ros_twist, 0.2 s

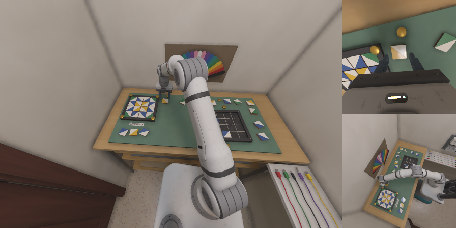R 633 314 62, 0 0 -100, -3 -100 0, 58. Base. Camera -2 162 672, 61 10 -78, 16 -99 0

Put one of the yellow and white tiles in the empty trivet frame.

twist: {linear: {x: 0.000, y: 0.001, z: -0.079}, angular: {x: 0.00, y: 0.00, z: 0.00}}
gripper: {position: 0.058}
cmd_vel: {linear: {x: 0.000, y: 0.000}, angular: {z: 0.00}}
